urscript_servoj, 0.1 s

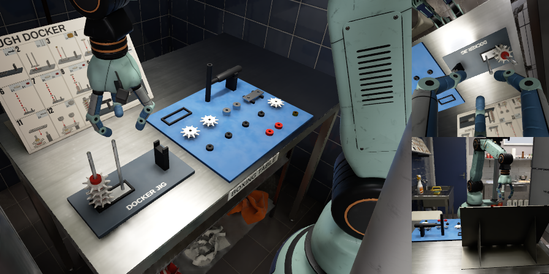R joints -19 9 100 -3 64 -11, 423 142 212, 1 0 -100, 85 52 0, 56, tips 0 -36 147, 31 18 146, -31 18 146. Torso joints 283. Base. Camera -14 423 598, 47 -60 -65, -76 -64 4
servoj([-0.3315, 0.1547, 1.7411, -0.0478, 1.1188, -0.1993])
rq_move(155)
set_thumb([0.000, -0.036, 0.147])
set_index([0.031, 0.018, 0.146])
set_middle([-0.031, 0.018, 0.146])
set_torso([0.283])
set_base([0.000, 0.000, 0.0000])

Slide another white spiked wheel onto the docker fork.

servoj([-0.1922, 0.0948, 1.8339, -0.0353, 1.0855, -0.3416])
set_index([0.031, 0.017, 0.146])
